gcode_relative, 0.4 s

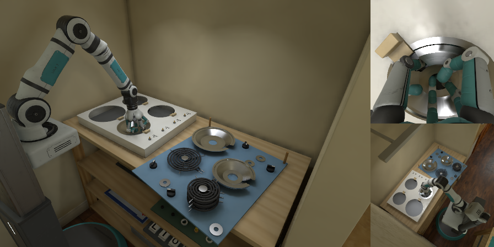R 527 -88 36, -2 -12 -99, 12 99 -12, 29, tips 0 -31 149, 25 -8 108, 7 16 148, -11 16 149, -26 -8 108. Base. Camera -279 -901 761, 74 44 -51, 52 -85 2

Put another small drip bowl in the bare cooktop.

G91 G1 X0.1 Y0.7 Z3.3 A0.0 B0.0 C0.0 S34.6
M100 (thumb) 0.0 -4.1 -1.2
M100 (middle) 2.0 -1.7 -0.3
M100 (ring) -0.7 0.4 -0.9
